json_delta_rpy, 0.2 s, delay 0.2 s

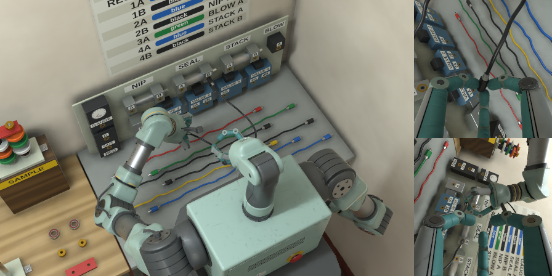R 399 -98 239, 82 57 0, 10 -15 98, 29, tips 0 -23 133, 19 11 132, -19 12 132. L 514 -47 181, 23 -44 -87, -96 5 -28, 14, tips 0 17 131, 15 -7 133, -11 -4 131. Base. Camera -372 326 1761, 45 -23 -86, -47 -88 -1

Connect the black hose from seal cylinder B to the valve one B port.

{"right": {"position": {"x": 10.0, "y": 3.9, "z": -8.5}, "rotation": {"roll": 2.5, "pitch": 3.1, "yaw": -0.9}, "grip": 0.21}, "left": {"grip": 0.00}}
